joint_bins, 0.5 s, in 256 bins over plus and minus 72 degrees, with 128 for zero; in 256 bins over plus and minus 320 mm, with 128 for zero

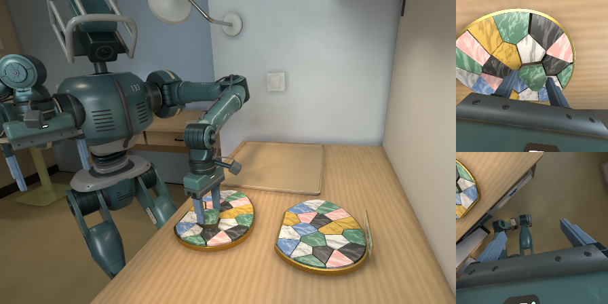R joints 114 66 -90 125 -69 102 -119, 340 -257 228, 0 0 -100, 0 -100 0, 110. L joints 94 14 -104 83 95 -78 81, 486 24 52, 0 1 -100, 22 -97 -1, 59. Torso joints 332. Base. Camera 980 -355 444, -68 64 -35, 70 71 -7

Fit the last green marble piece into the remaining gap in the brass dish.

128 128 128 128 128 128 128 255 127 128 128 127 128 129 129 129 128 128 128 128
